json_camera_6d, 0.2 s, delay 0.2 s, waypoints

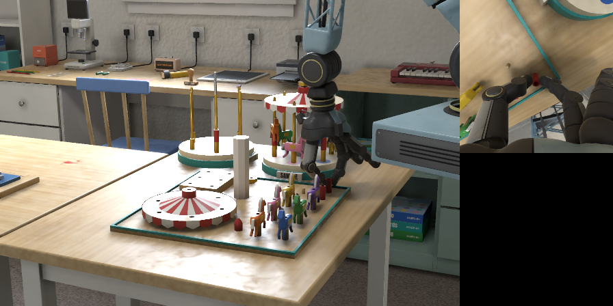R 241 61 1797, 11 95 30, 87 -24 44, 11, tips 0 -19 176, 30 121 160, 0 15 179, -30 125 157. Base. Camera 575, -1 -97 -26
{"arm": {"position": [0.241, 0.061, 1.797], "rotation": [-0.485, -0.214, 0.848, 0.867, -0.242, 0.435], "gripper": 0.011, "thumb": [0.000, -0.019, 0.176], "index": [0.030, 0.121, 0.160], "middle": [0.000, 0.015, 0.179], "ring": [-0.030, 0.125, 0.157]}, "base": [0.000, 0.000, 0.000]}

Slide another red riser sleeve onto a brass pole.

{"arm": {"position": [0.239, -0.044, 1.769], "rotation": [-0.486, -0.212, 0.848, 0.867, -0.242, 0.437], "gripper": 0.000, "thumb": [0.000, -0.008, 0.171], "index": [0.030, 0.106, 0.171], "middle": [0.000, -0.003, 0.171], "ring": [-0.030, 0.109, 0.170]}, "base": [-0.001, 0.000, 0.000]}
